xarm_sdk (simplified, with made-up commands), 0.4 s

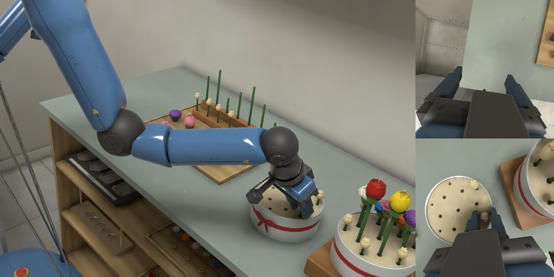R 450 -628 96, 48 -10 -87, -18 -98 2, 26. L 400 238 194, 41 3 -91, -2 -100 -4, 94. Base. Camera -297 -1005 739, 63 58 -52, 71 -70 8
right.set_servo_cartesian([450.4, -627.8, 96.2, 178.9, -29.5, -9.8])
right.set_gripper_position(236)
left.set_servo_cartesian([399.8, 237.9, 193.7, -177.3, -23.9, -2.2])
left.set_gripper_position(850)
base.move(0.0, 0.0, 0.0)

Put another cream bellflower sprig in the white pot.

right.set_servo_cartesian([453.6, -620.3, 131.9, 178.9, -29.5, -9.8])
left.set_servo_cartesian([399.7, 238.0, 193.7, -177.3, -23.9, -2.2])
base.move(-0.1, -0.2, 0.0)
